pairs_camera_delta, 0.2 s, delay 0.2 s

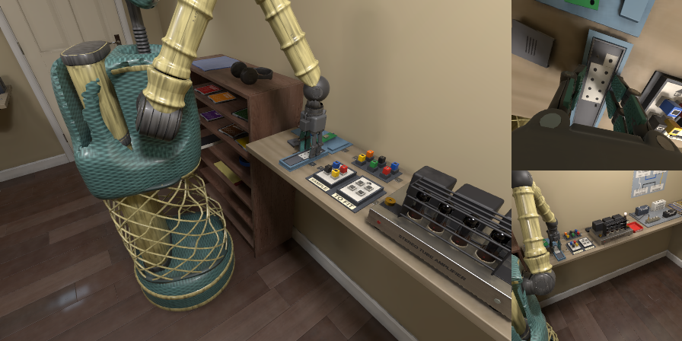R 206 -82 1003, 2 82 58, 56 47 -68, 46. Base. Camera 548, -2 -82 -58

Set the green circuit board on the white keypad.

position x=+9 y=-33 z=-7 rotation rx=+0.0 ry=-0.4 rz=-0.3 grip=-16 | base forward=+0 left=+0 turn_left=+0.0
